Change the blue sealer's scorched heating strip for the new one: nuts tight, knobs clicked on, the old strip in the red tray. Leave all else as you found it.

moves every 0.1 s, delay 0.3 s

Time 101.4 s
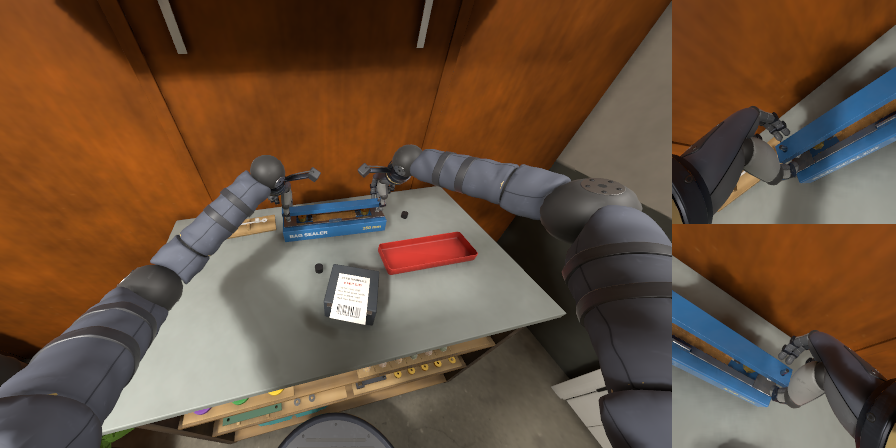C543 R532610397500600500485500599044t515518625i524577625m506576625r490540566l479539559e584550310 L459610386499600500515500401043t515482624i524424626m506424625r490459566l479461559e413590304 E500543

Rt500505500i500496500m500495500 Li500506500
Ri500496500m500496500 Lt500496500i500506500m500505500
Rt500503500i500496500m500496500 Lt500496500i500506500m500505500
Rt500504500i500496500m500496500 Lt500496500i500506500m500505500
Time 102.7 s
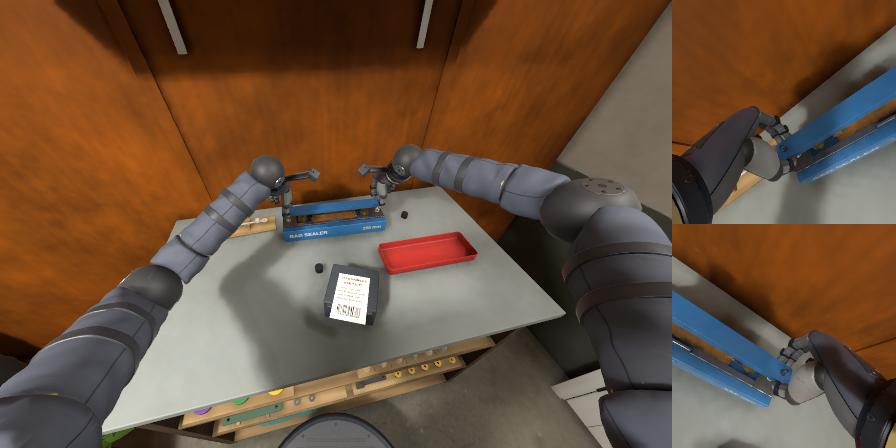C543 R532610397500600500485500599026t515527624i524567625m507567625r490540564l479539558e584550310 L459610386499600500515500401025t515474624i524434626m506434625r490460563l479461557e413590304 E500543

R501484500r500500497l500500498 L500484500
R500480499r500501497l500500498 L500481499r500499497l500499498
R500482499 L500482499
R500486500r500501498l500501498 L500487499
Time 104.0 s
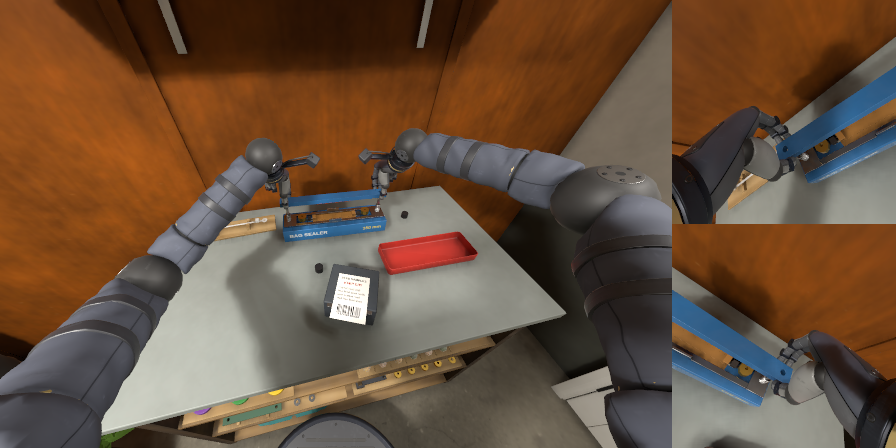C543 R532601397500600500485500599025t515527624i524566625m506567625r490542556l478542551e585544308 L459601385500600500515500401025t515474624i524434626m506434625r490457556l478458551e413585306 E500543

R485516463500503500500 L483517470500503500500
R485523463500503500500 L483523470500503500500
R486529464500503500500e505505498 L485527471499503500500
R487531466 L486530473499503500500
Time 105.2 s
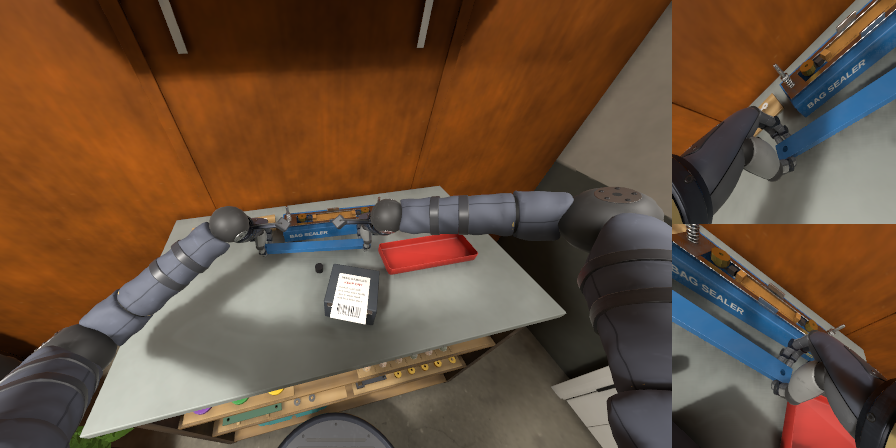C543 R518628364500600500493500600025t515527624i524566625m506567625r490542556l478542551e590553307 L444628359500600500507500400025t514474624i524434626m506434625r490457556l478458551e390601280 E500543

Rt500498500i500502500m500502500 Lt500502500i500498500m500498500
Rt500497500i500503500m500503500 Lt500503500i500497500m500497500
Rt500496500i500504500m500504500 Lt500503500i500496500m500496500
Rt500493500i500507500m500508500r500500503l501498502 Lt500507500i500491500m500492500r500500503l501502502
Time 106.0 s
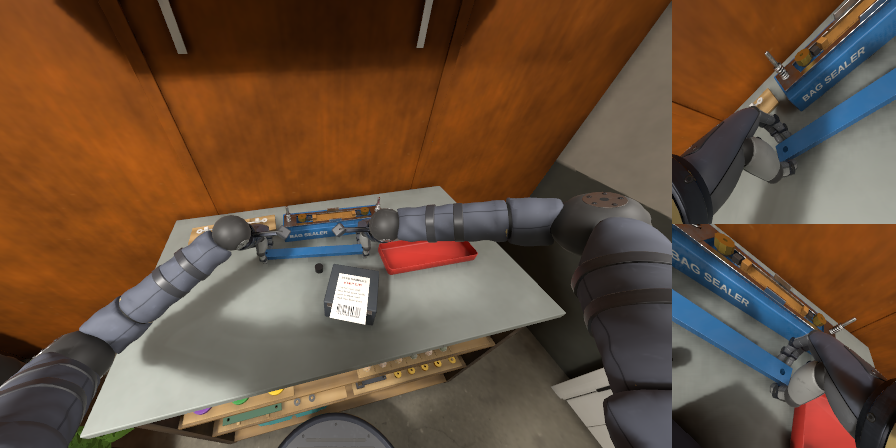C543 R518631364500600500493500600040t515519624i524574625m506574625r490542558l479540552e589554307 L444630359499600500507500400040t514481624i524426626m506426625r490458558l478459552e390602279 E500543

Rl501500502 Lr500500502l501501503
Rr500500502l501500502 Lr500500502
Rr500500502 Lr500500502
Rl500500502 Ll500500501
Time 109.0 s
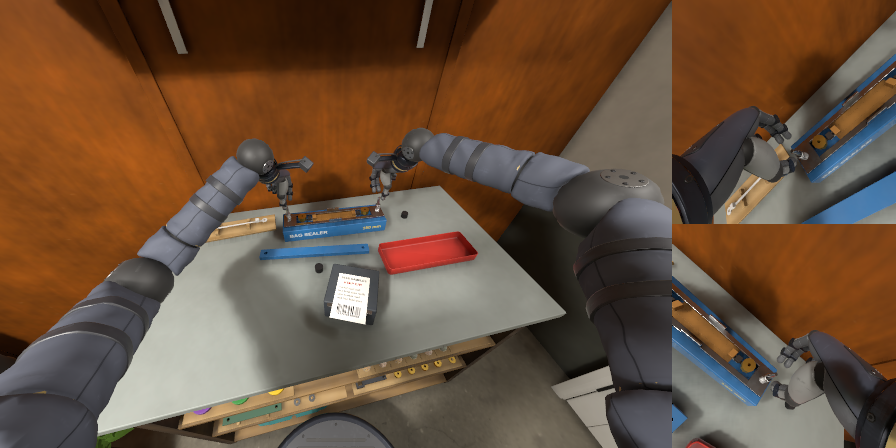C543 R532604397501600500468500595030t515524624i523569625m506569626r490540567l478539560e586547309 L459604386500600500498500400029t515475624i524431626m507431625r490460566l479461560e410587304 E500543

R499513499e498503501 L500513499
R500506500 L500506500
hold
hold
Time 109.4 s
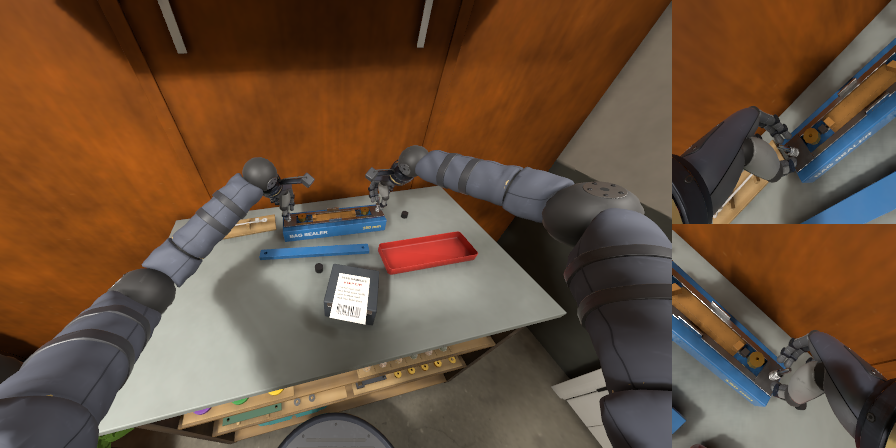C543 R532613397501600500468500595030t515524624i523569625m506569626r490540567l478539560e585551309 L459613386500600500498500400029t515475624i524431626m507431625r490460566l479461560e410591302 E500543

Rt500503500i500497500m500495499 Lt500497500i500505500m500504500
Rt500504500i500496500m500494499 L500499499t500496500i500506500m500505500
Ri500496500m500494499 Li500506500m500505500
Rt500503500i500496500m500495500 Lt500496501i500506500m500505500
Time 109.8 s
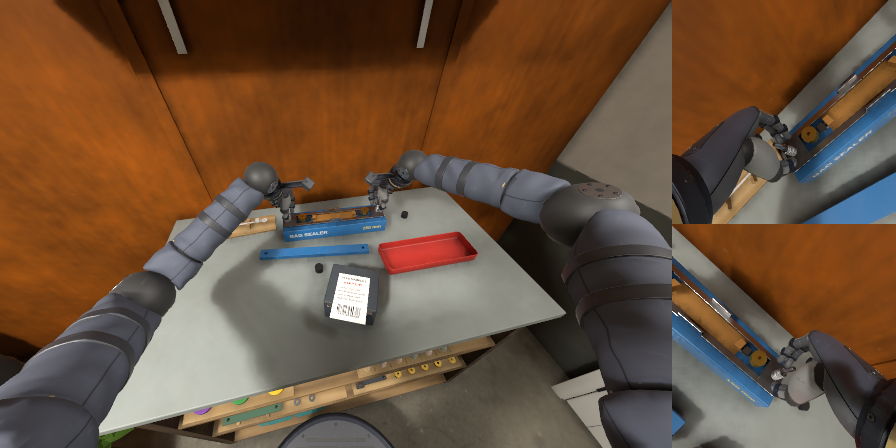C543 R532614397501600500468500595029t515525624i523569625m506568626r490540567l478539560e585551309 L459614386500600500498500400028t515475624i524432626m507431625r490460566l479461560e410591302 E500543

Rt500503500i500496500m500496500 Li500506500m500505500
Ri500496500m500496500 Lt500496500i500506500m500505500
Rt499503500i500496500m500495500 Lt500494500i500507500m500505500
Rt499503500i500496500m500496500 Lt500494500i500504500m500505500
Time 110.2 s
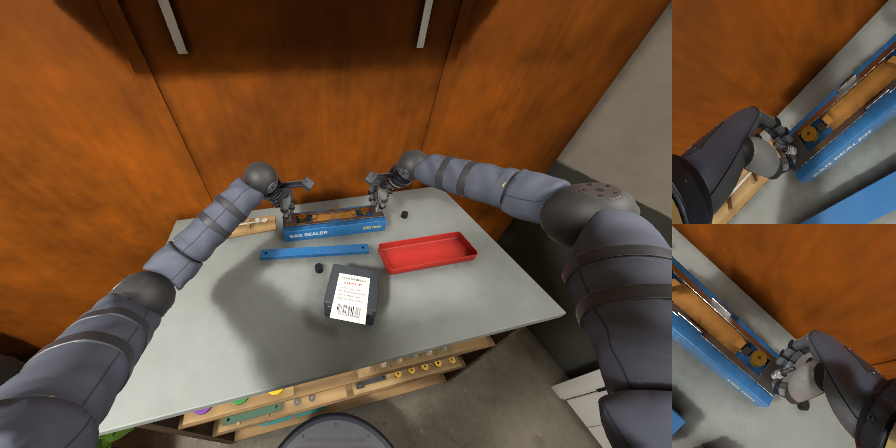C543 R532614397501600500468500595018t516529624i523563625m506561625r490540567l478539560e585551309 L459614385500600500498500400015t515470625i524441626m507438625r490460566l479461560e410591302 E500543

Rt500503500i500496500m500495500 Lt500498500i500503499m500501500
Rt500504500i500495500m499500500 Lt501494498i499504498m500502498r500500499l500500499
Rt500499500i500495500 Lt501490496i498506497m499504497r500500497l501500497
Rt500503499i500499499m500497499r500500499l501500499 Lt501487495i498507497m499506497
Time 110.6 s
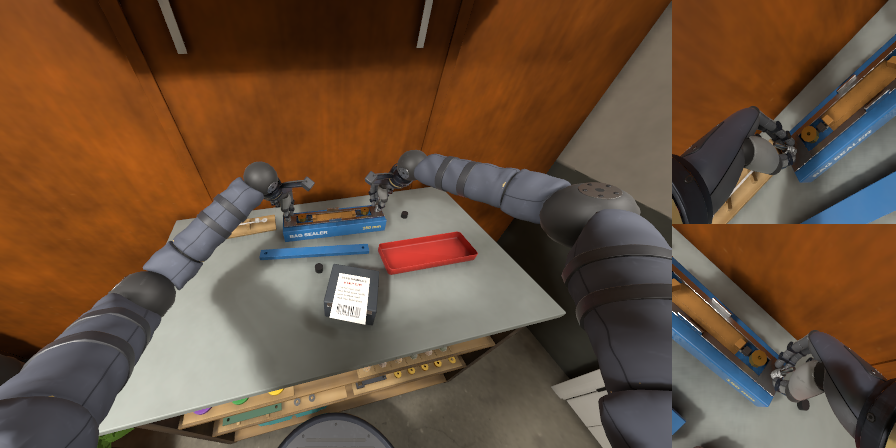C543 R532614397501600500468500595011t515532624i523559625m507557626r490540567l478539560e585551309 L459614386500600500498500400009t515467626i524444626m507442626r490460566l479461560e410591302 E500543

Rt501508497i499498498m500495498r500500497l501501498 Lt501488496r500500497l501499497
Rt501510498l501500497 Lr500500497l501500497
R500499499t501508498r500500497l501500497 L500498500r500500497l500500498
R500492499i500497499r500500497 L500491500r500500497l500500498
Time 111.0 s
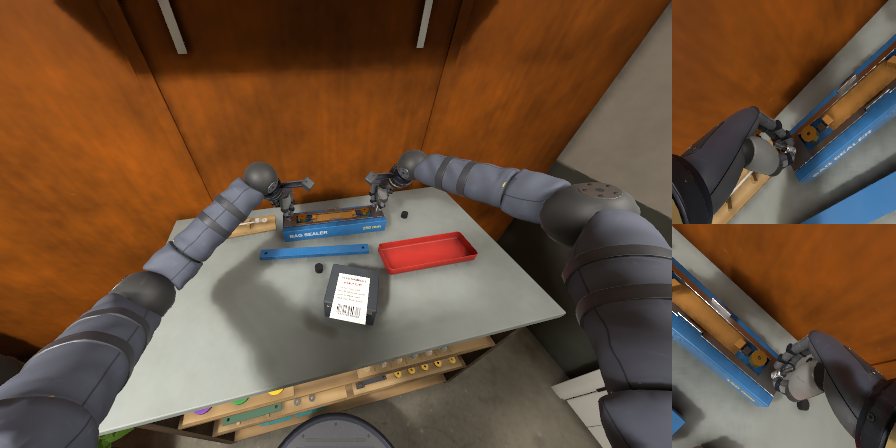C543 R532614397501600500468500595009t515533624i524557625m506556625r490540565l479539559e585551309 L459614385500600500498500400007t515466624i524445625m506442625r490460563l479461556e410591302 E500543

R500483500t500507498r500500497l500500498 L500483500
R499473500m500496498r500500497l500500498 L500474500r500499497l500499498
R499468500 L500469499
R500472500r500500497l500501498 L500471499
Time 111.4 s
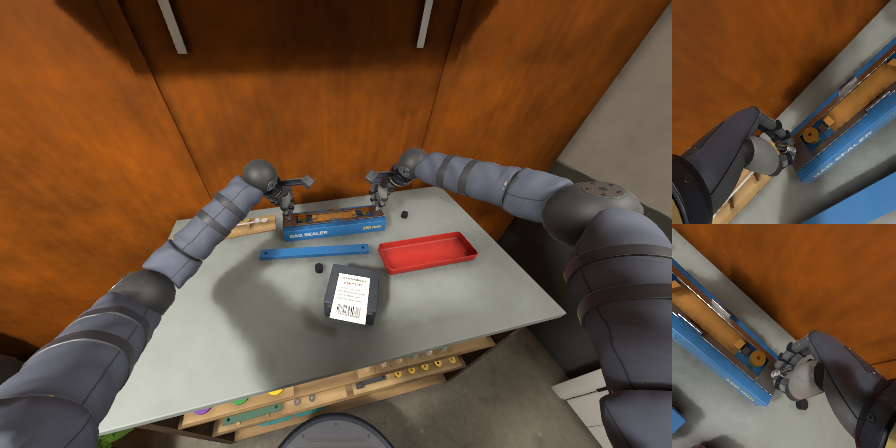C543 R532611397501600500468500595008t516534624i524557625m506556625r490540562l479539556e586550309 L459611386500600500498500400007t515466624i524445625m506442625r491460559l479461554e410590302 E500543

R500478500 L500479500r499499499l500499499
R500488500 L500489500
R500496500t500508498m500495498r500501498l500501498 L500496500
Ri499496499 Lt500489497r500499499l500499499
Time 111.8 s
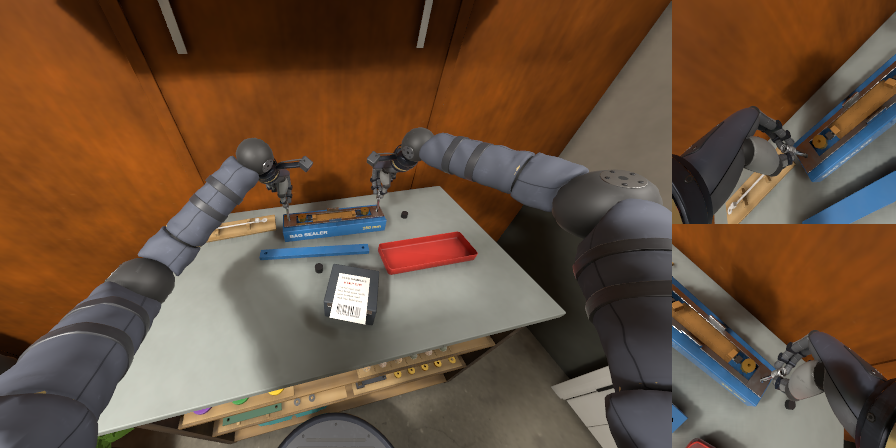C543 R532599397501600500468500595008t516534624i524557625m506556625r490540558l479540553e586545309 L459599386500600500498500400007t515466624i524445625m506443625r490459557l479459552e411585306 E500543

Rr499501499
R501500500r499502499l500501499 L499500500
R505497500 L495498497t501493498i499504499m500503499
R511496501e505496497 L490498494e488498495
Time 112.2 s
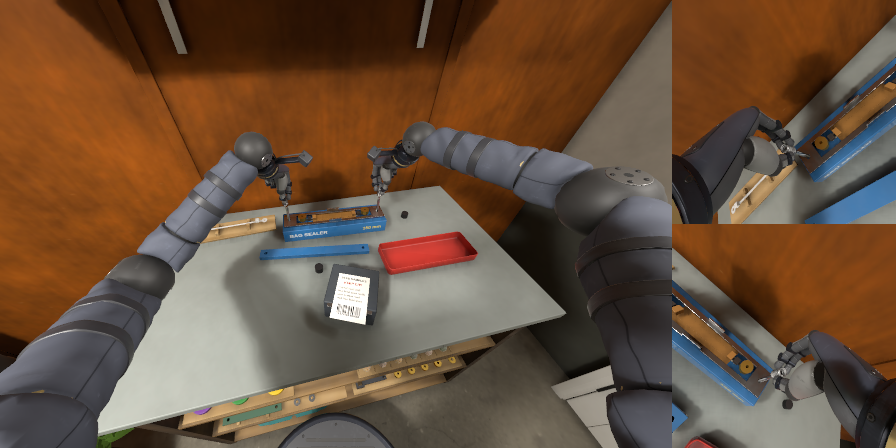C543 R532598397501600500468500595008t516534624i524557625m506556625r490541557l478541551e586545308 L459598385500600500498500400007t514466624i524445625m506442625r490458556l478458551e411584306 E500543

R520505502r500501500e509501496 L483508489
R527518502e512510496 L478520486i499505498
R527531502e513517494 L477531486
R525537503e509519497 L479536487
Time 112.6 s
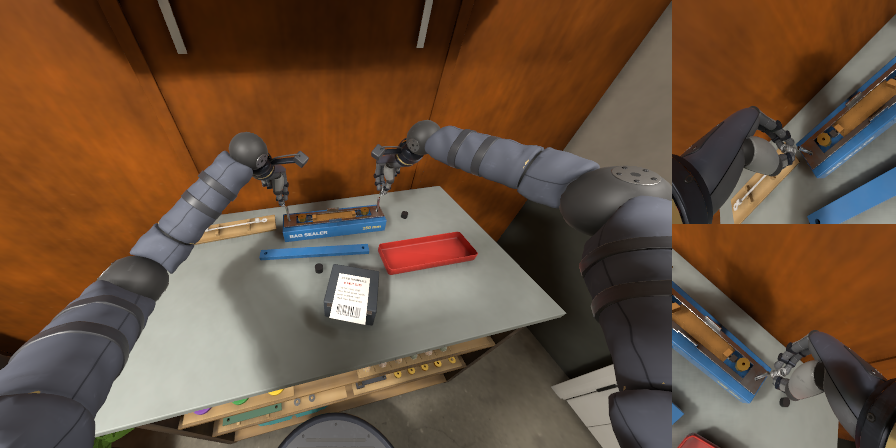C543 R537598398501600500468500595008t516534624i524557625m506556625r490543556l478542551e588544307 L455599383500600500498500400007t515466624i524445626m506442625r490458556l478458551e406585303 E500543

R520542502e506521498 L482540489
R515541502e501521500 L486540492
R509537501 L492536495
R504530500 L498529498
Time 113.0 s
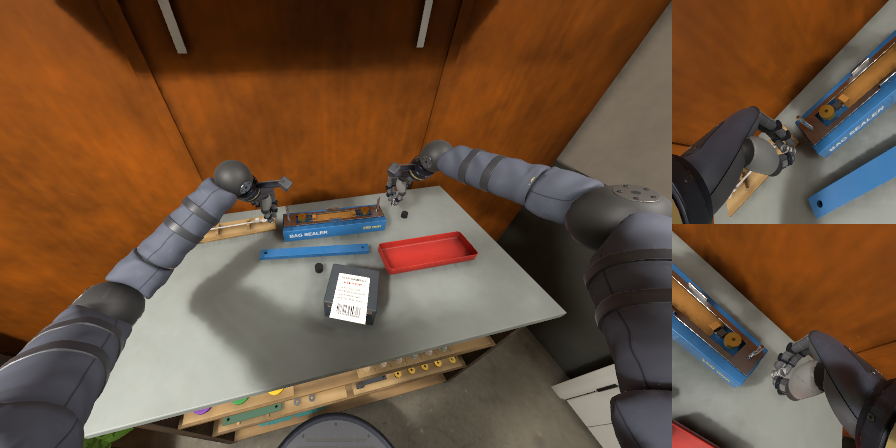C543 R548614398500600500468500595008t516534624i524557625m506556625r490543556l478542551e592552306 L446614378500600500498500400007t515466624i524445625m506442625r490458556l478458551e397593294 E500543

R502522500 L500521500
R500514500t500507498i499498499m500496498 L500513500t500494498i499503499m500503499
Rt500502500i500499500m500499500 L500506499t500498500i500501500m500501500
R500501499t500499500i500501500m500501500 Lt500501500i500499500m500499500
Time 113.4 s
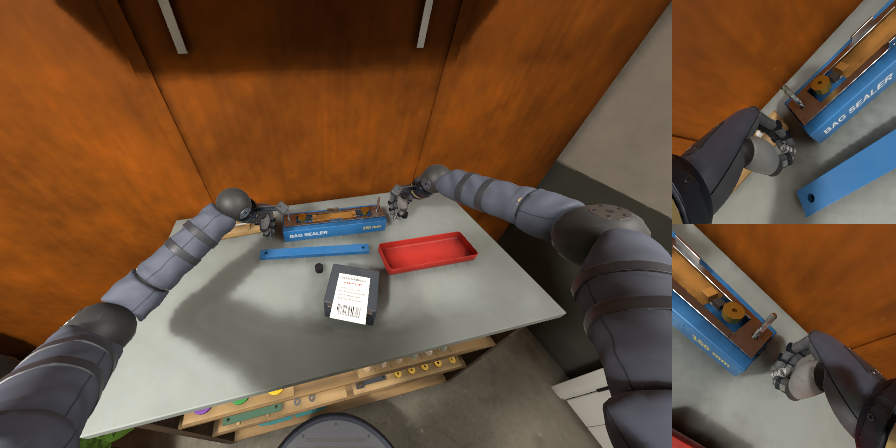C543 R550627399501600500468500595008t516534624i524557625m506556625r490543556l478542551e591560306 L444627376500600500498500400007t515466624i524445625m506442625r490458556l478458551e396598289 E500543

Rt500498500i500502500m500502500 Lt500502500i500498500m500498500
Rt500497500i500503500m500503500 Lt500503500i500497500m500496500
Rt500496500i500504500m500504500 Lt500504500i500496500m500495500
Rt500492500i500510500m500511500r500498503l500498504 Lt500508500i500488500m500491500r500500503l500502504
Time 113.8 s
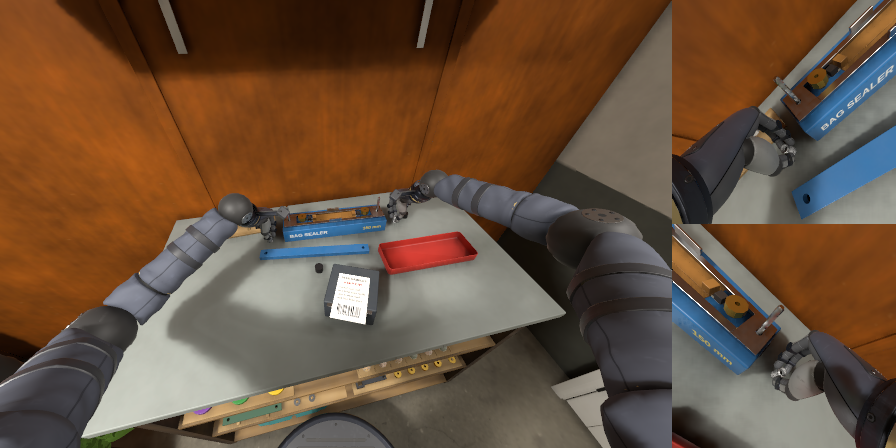C543 R550629399501600500468500595011t516532624i524558625m506557625r490543556l478542551e591560306 L444629376500600500498500400011t514468625i524444626m506441625r490458556l478458551e396598289 E500543

Rt500495500r500497504l500499503 Lt501506500r500501504l500501503
Rt500497500r500500505l501498506 Lr500502507l501502505
Rr500499504l501500503 Lr500501504l500500503
Rr500500502l500500503 Lr500499503l500500503
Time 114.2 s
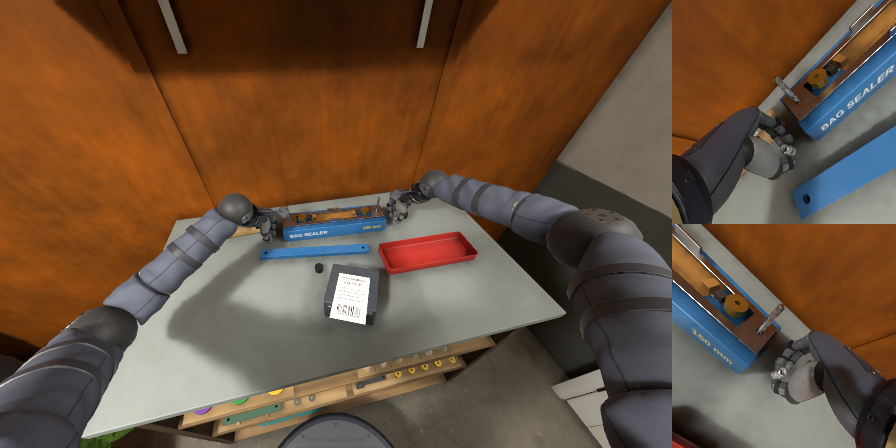C543 R550629399501600500468500595028t515525624i524568625m506568625r490541559l478540554e591560306 L444629376500600500498500400028t515475625i524432626m506432625r490458559l478459554e396598289 E500543

Rr500500502l500500502 Lr500500502l500500502
Rr500500502 Lr500500502
Rr500500502
Rr500500502l501500501 Lr500501501l501500501
Rr500500502 Lr500501501
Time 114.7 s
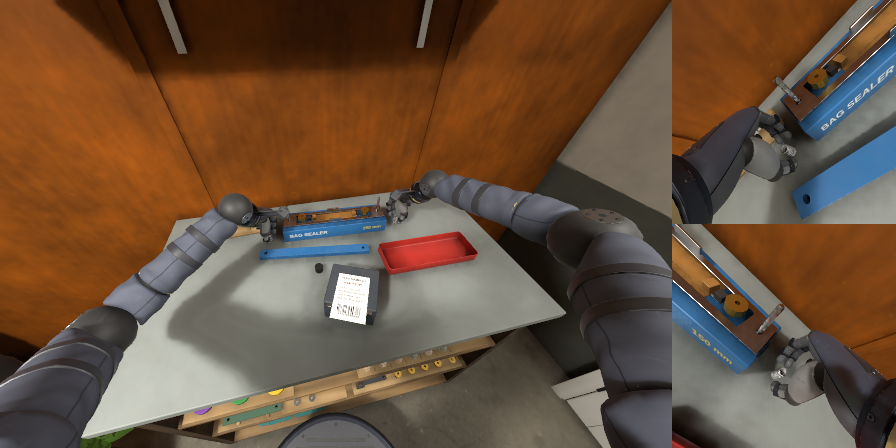C543 R550629399501600500468500595030t515524624i524569625m506569625r490541564l478540558e591560306 L444629376500600500498500400030t515476625i524431626m506431625r490459565l478460558e396598288 E500543

hold
R500498500t500496500i500504500m500504500l500499501 L500499500l500501501
R499487500t500487500i500512500m500513500 L500494500
R498473500t500480500i500520500m500520500 L501488500
R494461499e503479500 L501481501500500499500
R489455498500501500500e500475501 L503476502500499497500
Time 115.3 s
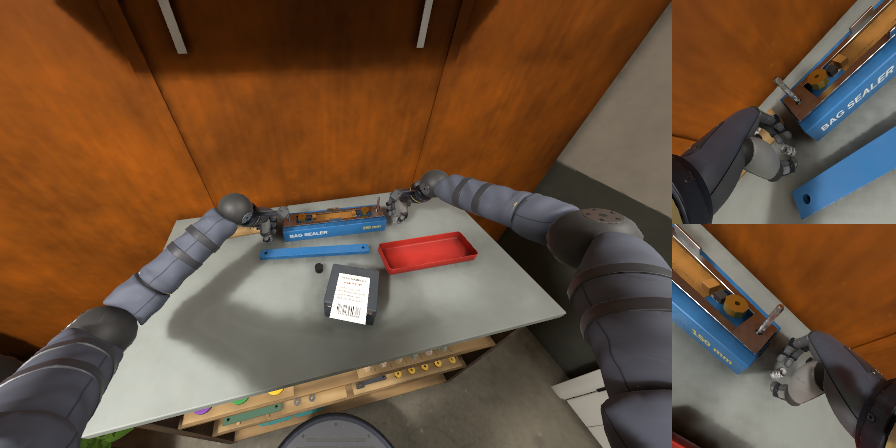C543 R550627399501600500468500595040t515520625i524574625m506574626r490541566l479539560e592559306 L444628376500600500498500400030t515476625i524431626m506431625r490460566l479461559e396598289 E500543

R480456497500502500500e496476502 L504472504500497495500
R471462496499503500500e490479504 L506470505500496494500
R462472494499503500500e484480506 L507470507500495494500
R455479494500504500500 L507469508500495493500
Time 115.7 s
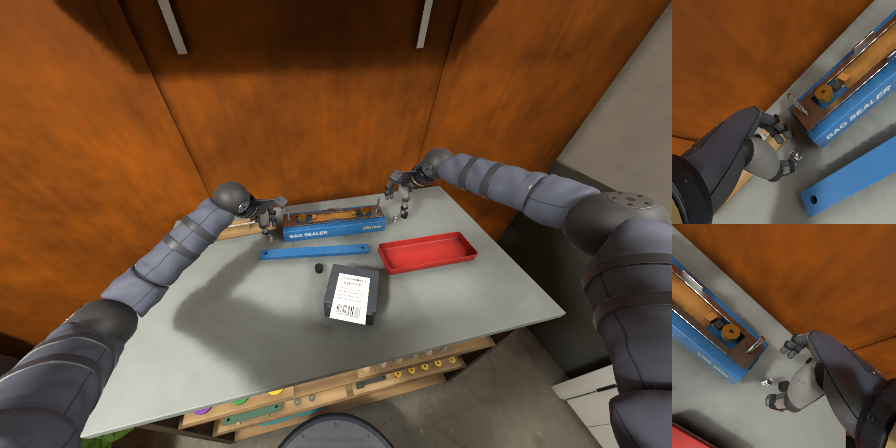C543 R545609398500600501469500595071t515504624i524590625m506590625r490541566l479539560e592550306 L445618377504600501500501400030t515476625i524431626m506431625r490460566l479461560e397595292 E500543

R449489493500505500500 L507470507500495492500
R445496492500505500500 L508470507500494492500
R445505492500505500500e464495511 L508473507500494493500
R447511493500505500500 L508476507501495493500
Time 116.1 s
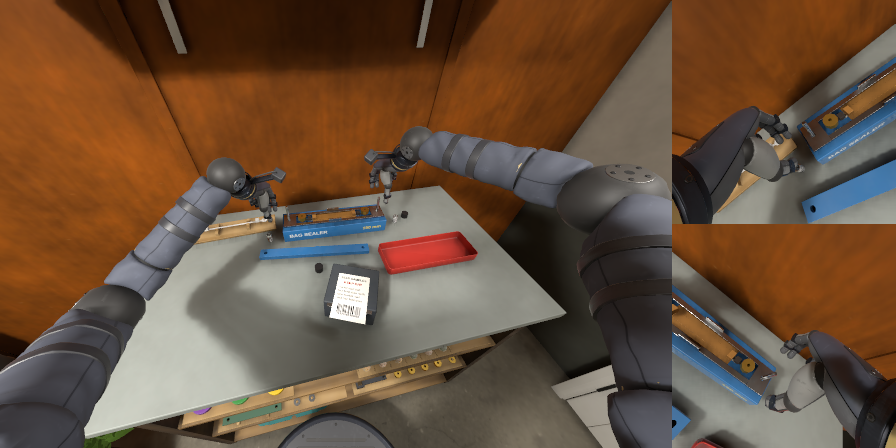C543 R526599396500600500475500597071t515504624i524590625m506590625r490541566l479539560e583543310 L449604380514599501508500400030t515476625i524431626m506431625r490460566l479461560e400591297 E500543

R453517494500504500500 L506480506501496494500
R459520494500503500500 L505484505501496495500
R473518496 L504489504501497496500
R487515497500501500500 L503494503500498497500
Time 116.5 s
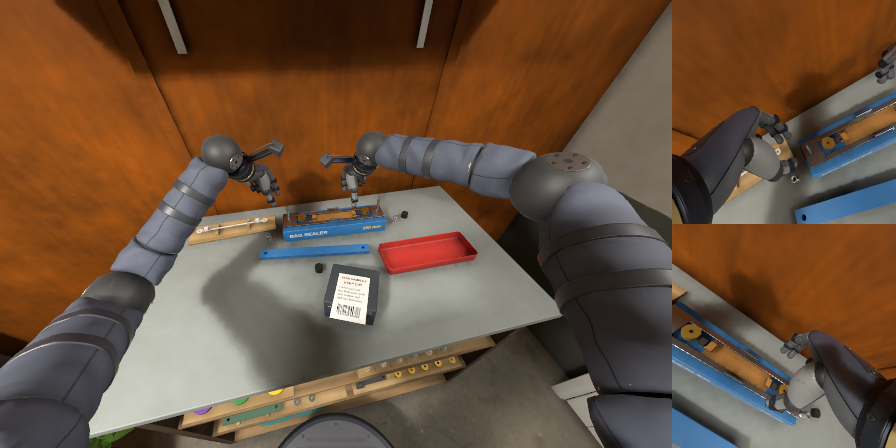C543 R504604393501600500482501598071t515504624i524590625m506590625r490541566l479539560e567543314 L452594383524597503515499401030t515476625i524431626m506431625r490460566l479461560e404588301 E500543

R496509499 L503497502
R498505499500501501500
R499501500
hold
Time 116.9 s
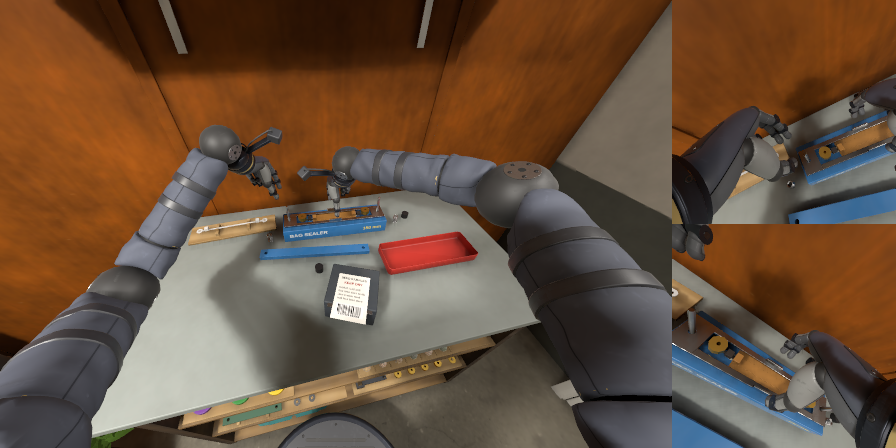C543 R496610392501600499484501599071t515504624i524590625m506590625r490541566l479539560e560547316 L454591385529596504519499402030t515476625i524431626m506431625r490460566l479461560e405587302 E500543

hold
hold
hold
hold
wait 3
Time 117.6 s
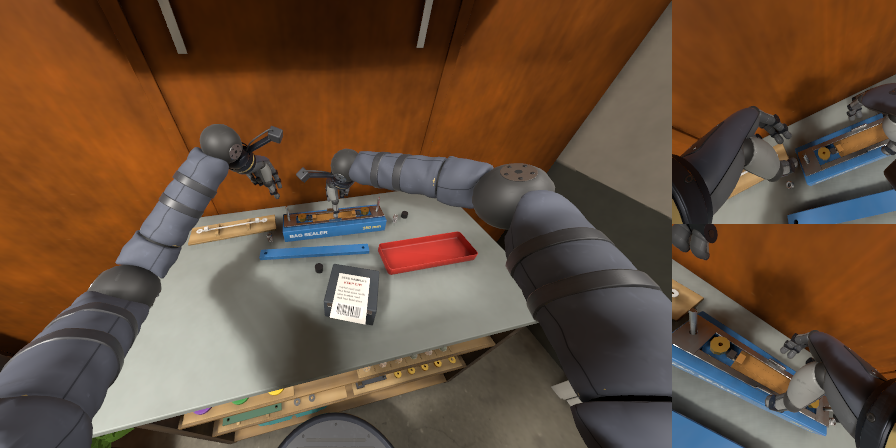C543 R496610392500600500485500599071t515504624i524590625m506590625r490541566l479539560e560547316 L454591385529596504519499402030t515476625i524431626m506431625r490460566l479461560e405587302 E500543

R501510500
R501519500e497506501
R500520500e496507501
R500514500
R500508499
hold
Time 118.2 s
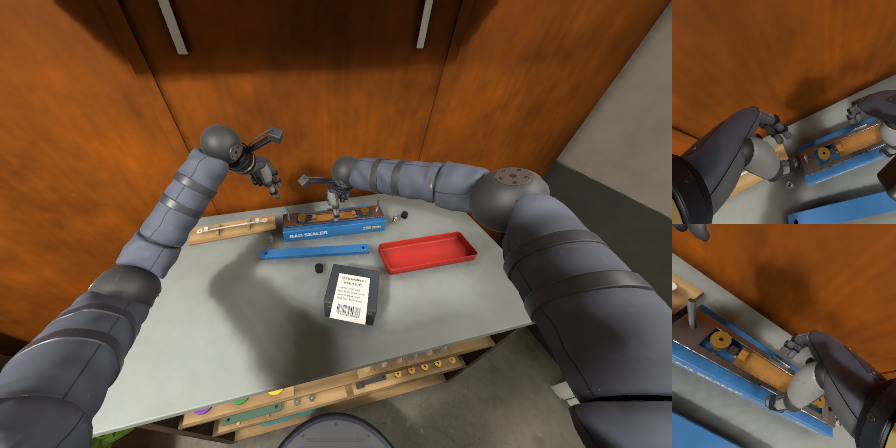C543 R496617392500600500485500599071t515504624i524590625m506590625r490541566l479539560e559550316 L454591385529596504519499402030t515476625i524431626m506431625r490460566l479461560e405587302 E500543

hold
Rt500504500i500495500m500496500
R500500500t500505500i500494500m500495500
Rt500505500i500494500m500495500
Rt500505500i500494500m500495500
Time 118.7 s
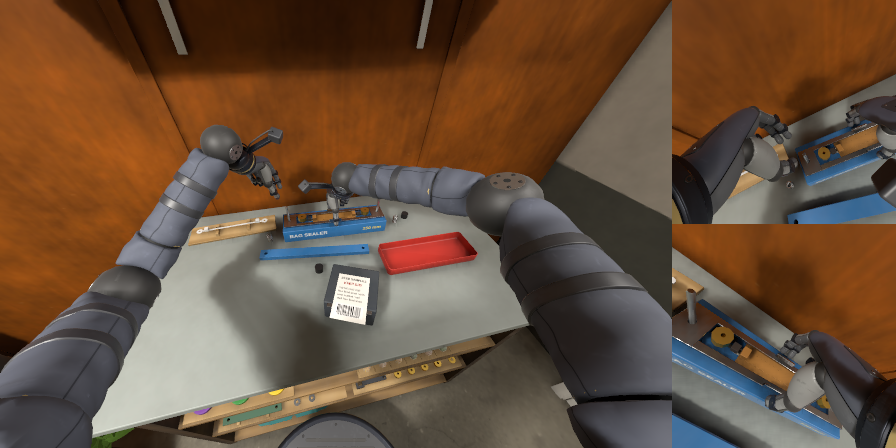C543 R496619392500600500485500599070t515504624i524589625m506589625r490541566l479539560e559551316 L454591385529596504519499402030t515476625i524431626m506431625r490460566l479461560e405587302 E500543

Rt500504500i500495500m500495500
Rt500504500i500495500m500495500
Rt500499500i499500500m500495500
Rt500501500i500499500m500499500
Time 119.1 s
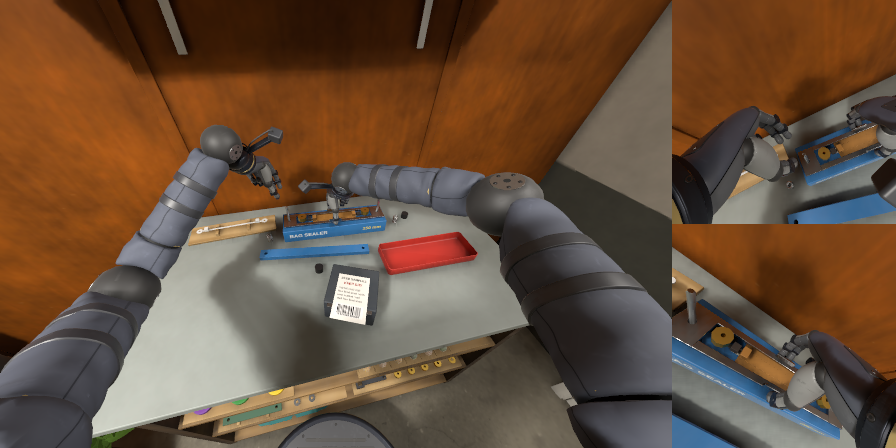C543 R496619392500600500485500599057t515510624i524581625m506582625r490541566l479539560e559551316 L454591385529596504519499402030t515476625i524431626m506431625r490460566l479461560e405587302 E500543

Rt500513499i499494500m500495499r500500499l500501499
Rt501525497i499488499m500490498r500500497l501500497
R500499499t502532494i499485498m500486496l501500497
R500494500r500500497l501500497
R500487500t502532493i499483497m499484495r500500497l501500497
R500479500m499484496r500500497
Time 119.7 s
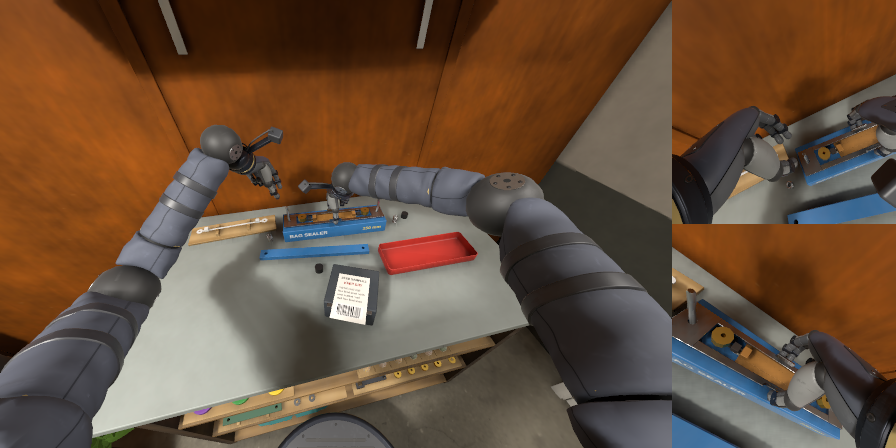C543 R496619392500600500485500599053t515512624i524579625m507580625r490540564l479539557e559551316 L454591385529596504519499402030t515476625i524431626m506431625r490460566l479461560e405587302 E500543

R500473500r500500497l500500498
R500471500
R501472500r500501497l500501498
R500477499
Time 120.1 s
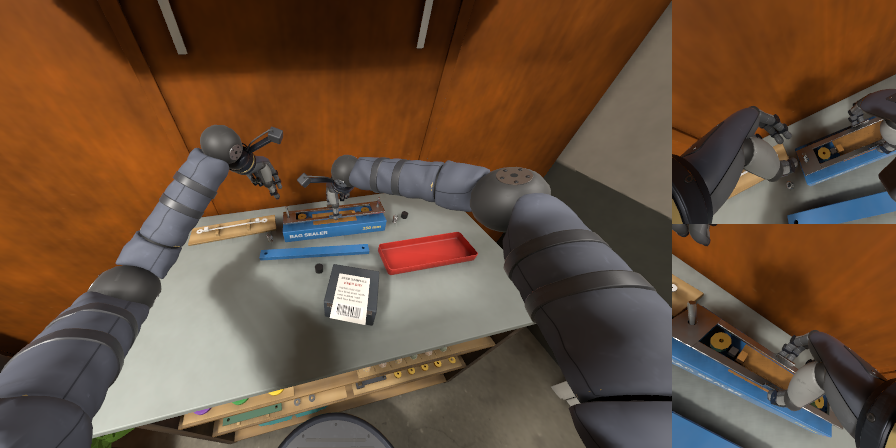C543 R496611392500600500485500599052t515512625i524579625m506579625r490540560l479539554e560547316 L454591385529596504519499402030t515476625i524431626m506431625r490460566l479461560e405587302 E500543

R500483499e500490499
R500491500r499501499l500501499e499493499
hold
hold
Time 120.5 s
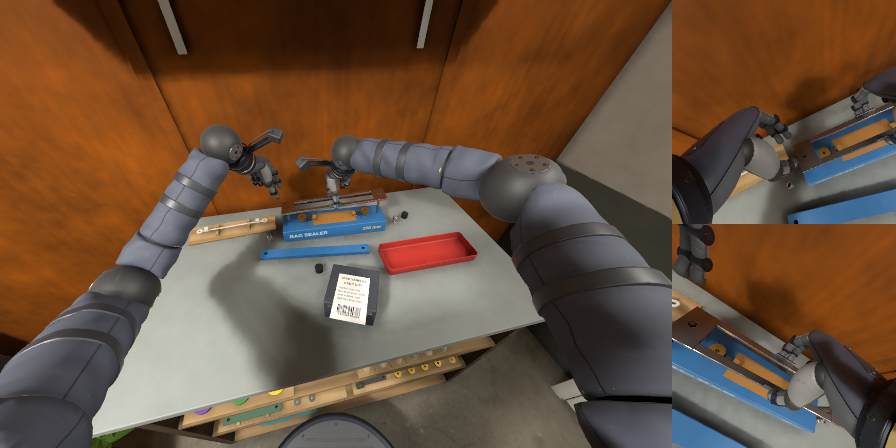C543 R496601392500600500485500599052t515512625i524579625m506579625r490541557l479540552e561542315 L454591385529596504519499402030t515476625i524431626m506431625r490460566l479461560e405587302 E500543

Rt503531493r500501499l500501499
R500499499
Lt500503501i499494501m500504498
Lt500514502i497482502m499517486
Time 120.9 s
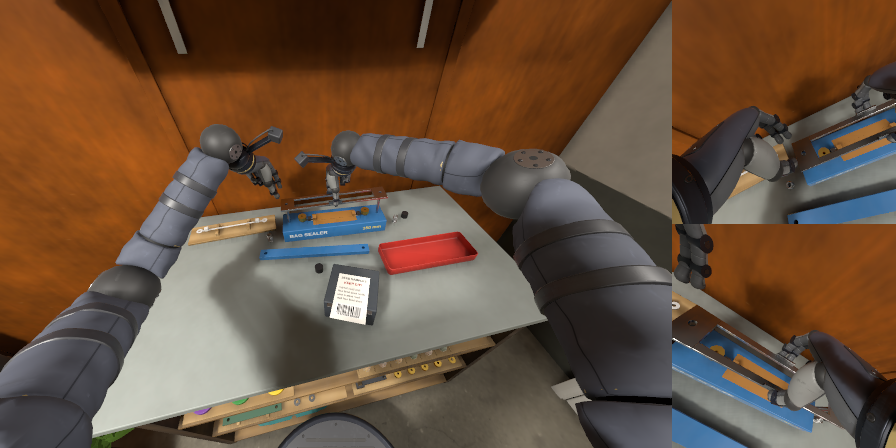C543 R496601392500600499485500599052t515512625i524579625m506579625r490542557l478541551e561542315 L454591385529596504519499402030t515476625i524431626m506431625r490460566l479461560e405587302 E500543

Lt500526500i495472500m499524469
Lt500530498i493472497m501520461
Lt500522497i494482496m501506470
Lm501501485
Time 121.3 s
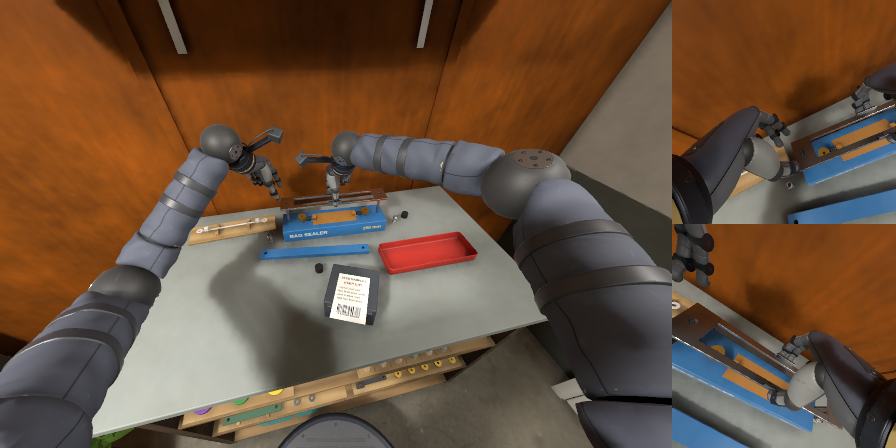C543 R496601392500600499485500599052t516512624i524579625m506579625r490542556l478542551e561542315 L454591385529596504519499402044t515490626i521412628m505449609r490460566l479461560e405587302 E500543

Lm500501494
Lm500500495
R501498498 Lt500497501i500504501
R509496492 Lt500488501i500511501
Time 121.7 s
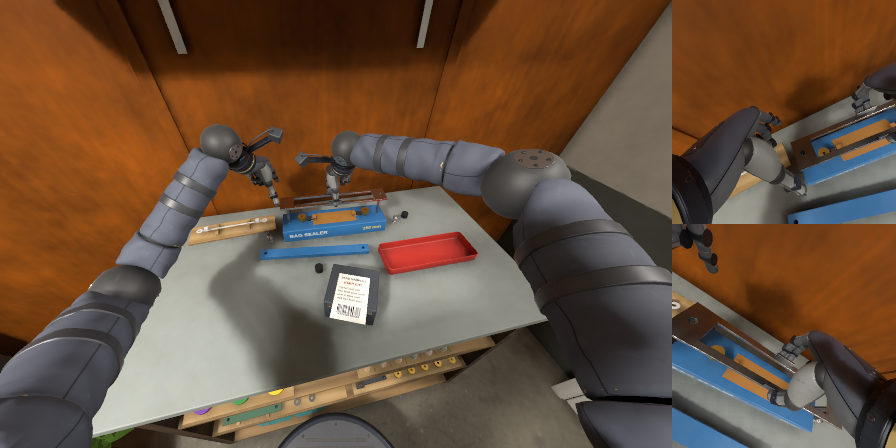C543 R496601392500600500485500599052t516512624i524579625m506579625r490542556l478542551e561542315 L454591385529596504519499402071t515512623i515394624m506457578r490460566l479461560e405587302 E500543

R519493484 Lt500485501i500512501m500500499
R531492475500499500500 Lt500488500i500513500
R538492468e547486486 Lt500489499i500513500
R541494465e550487481 Lt500487500i500513500
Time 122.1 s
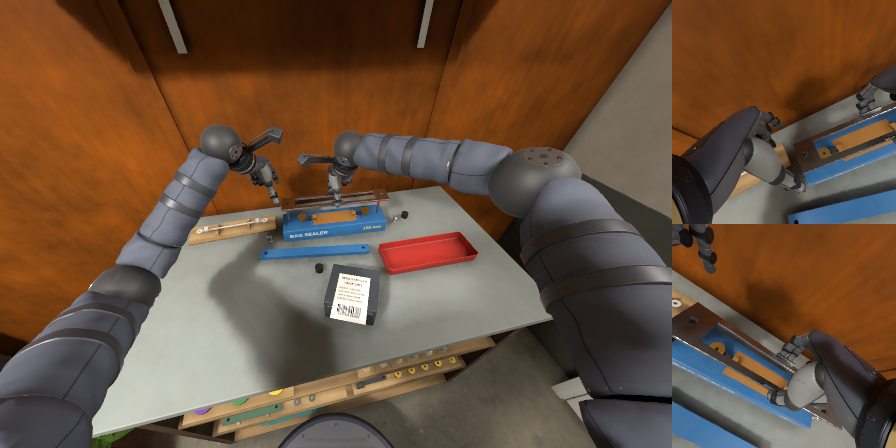C543 R500599388500600500485500599052t516512624i524579625m506579625r490542556l478542551e567540314 L454591385529596504519499402055t515501625i515405625m506456574r490460566l479461560e406587302 E500543

R541496464500499499500e549491478 Lt500486500i500513500
R542497464e548495475 Lt500488500i500512500
R542499464499499500500e546497472 Lt500491500i500510500
R542501464499499500500e543500470 Lt500493500i500504500
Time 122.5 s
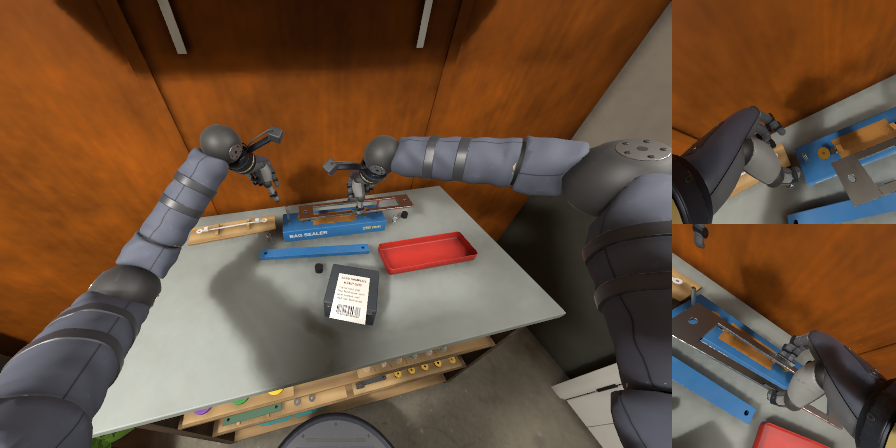C543 R516597374500600501484499599052t516512624i524579625m506579625r490542556l478542551e588535306 L454591385529596504519499402031t515485624i515422625m506456574r490460566l479461560e405587302 E500543

R542502464e542504467 Lt500498500i499503500
R542504464499499499500e541504463 Lt500497500
R542506464 Lt500498499i500504499
R541509465 Lt500498500i500502500
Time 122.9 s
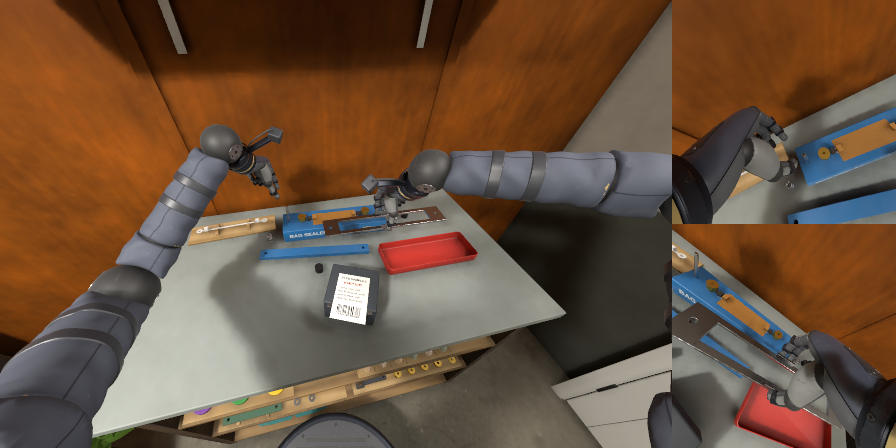C543 R534597358500600501482499598052t516512624i524579625m506579625r490542556l478542551e607535292 L454591385529596504519499402018t515476624i515430625m506456574r490460566l479461560e405587302 E500543

R540511465499499500500 Lt500497500i500503500
R540515466 Lt501494499i501507499m500500498r500500498l500500498
R538518467 Lt500501500i500499500m500500501r500500501l501500500
R535523469500499499500 Lm500500501r500500501l500500501
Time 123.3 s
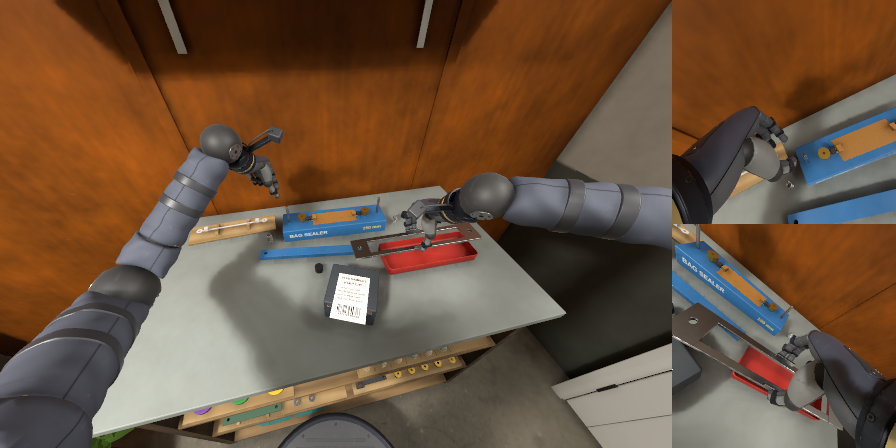C543 R552601343501600500481500598052t516512624i524579625m506579625r490542556l478542551e623540274 L454591385529596504519499402014t515474624i515433625m506456574r490460566l479461560e405587302 E500543

R531528473 Li499496501l500500501
R525532478499499500500
R519534483
R512535489
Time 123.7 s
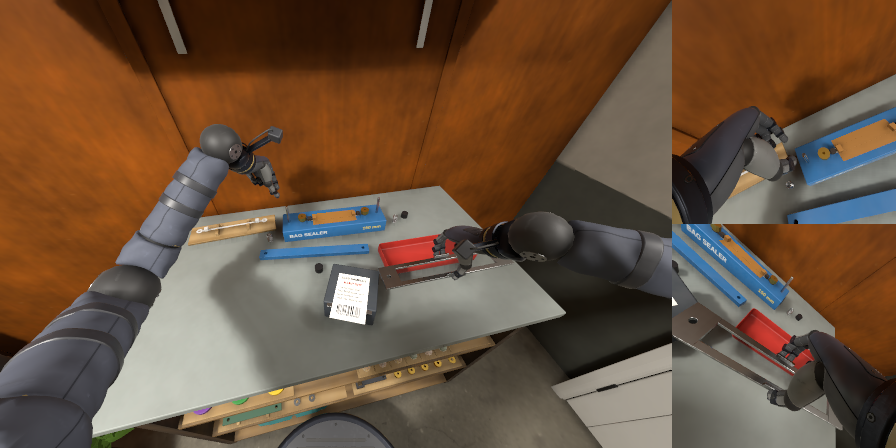C543 R567611329501600500480500598052t516512624i524579625m506579625r490542556l478542551e632549253 L454591385529596504519499402015t515474624i515432625m506456574r490460566l479461560e405587302 E500543

R507534494
R503526497
R501517499t501524496i498487498m500488497
R499508500t500508499i499496499m500496499
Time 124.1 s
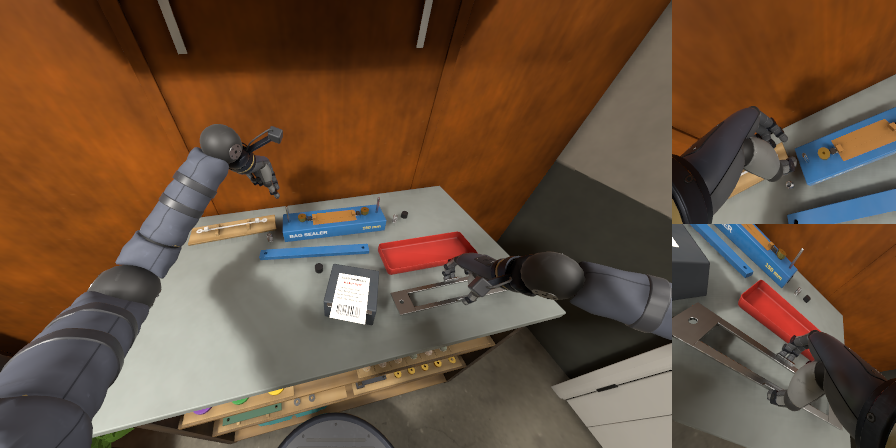C543 R573626324501600499479501598052t516512624i524579625m506579625r490542556l478542551e633553247 L454591385529596504519499402015t515474624i515432626m506456574r490460566l478461560e405587302 E500543

Rt500499500i500501500m500501500
R500499500t500498500i501502500m500502500
Rt500498500i501503500m500503500
Rt500497500i500504500m500504500
